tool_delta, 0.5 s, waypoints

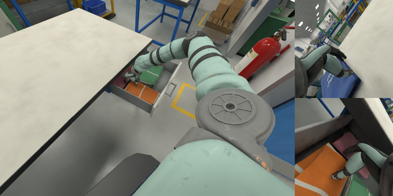R -30 620 517, 18 98 -8, -89 20 41, 71, tips 12 -2 104, 18 81 105, 3 81 105. L -525 307 -38, -11 98 13, 67 17 -72, 38, tips 13 -14 104, 18 -64 105, 4 -65 105. Base. Head -43 49. Camera 1308, 10 83 55, 99 -12 0

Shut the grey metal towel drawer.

R500371396474501514501t500500500i500500500m500500500 L500500500500500500501t500500500i500500500m500499500 B500500500 E500500
